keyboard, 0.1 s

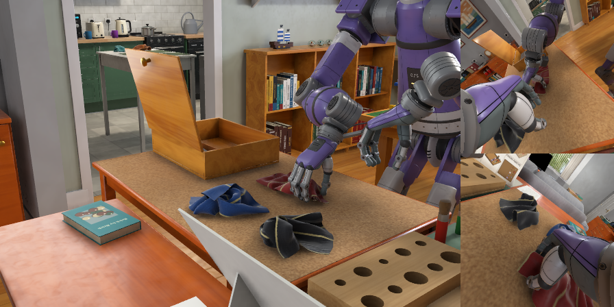R 206 437 1060, 0 100 0, -83 0 -56, 48, tips 15 15 124, 21 78 125, 4 78 125, -13 78 122. L 335 316 945, 0 100 0, 70 0 -71, 31, tips 15 -24 125, 21 -70 125, 4 -70 125, -13 -70 122. Base. Camera 1239, 0 30 95, 100 1 0

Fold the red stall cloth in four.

R> d1 x1
